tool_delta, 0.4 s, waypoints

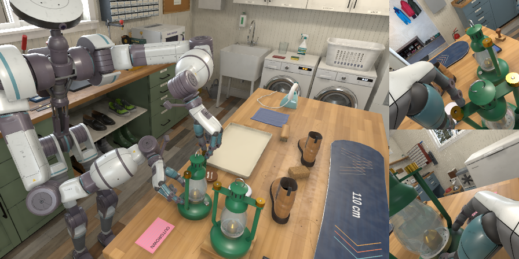R -14 718 734, 82 49 -30, -34 0 -94, 32, tips 28 22 153, 26 94 155, 9 54 91. L 65 543 781, 0 100 1, -87 0 49, 1, tips 4 -43 153, 40 -72 156, 9 -55 87. Base. Camera 772, 2 50 86, 100 -4 0

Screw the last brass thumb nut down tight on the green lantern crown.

R488500508501497501501t493500500i496500500m500500500 L501498502500500500512t518507499i484493499m500500499 B500500500
